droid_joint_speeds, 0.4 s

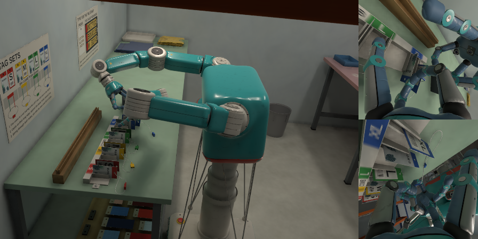R joints 99 25 -90 43 -29 105 48, 481 -55 122, -67 34 -66, -70 0 71, 12, tips 0 -13 112, 96 0 108, 0 13 111, -96 0 109. L joints 102 35 -91 122 -145 69 117, 466 -31 96, 69 -39 -61, 66 0 75, 0, tips 0 4 111, 82 0 119, 0 -5 111, -82 0 118. Torso joints 310. Base. Camera 227 1302 788, 0 -89 -46, -100 -5 8

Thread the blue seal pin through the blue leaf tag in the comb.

[-0.02, 0.06, 0.00, 0.20, 0.00, -0.13, 0.05, 0.90, 0.000, 0.000, 0.000, 0.000, 0.000, 0.000, 0.000, 0.000, 0.000, 0.000, 0.000, 0.000, 0.00, 0.00, 0.00, 0.00, 0.00, 0.00, 0.00, 1.00, 0.000, -0.003, -0.001, 0.000, 0.000, 0.000, 0.000, 0.000, 0.005, 0.000, 0.000, 0.000, 0.000, 0.000, 0.000, 0.000]
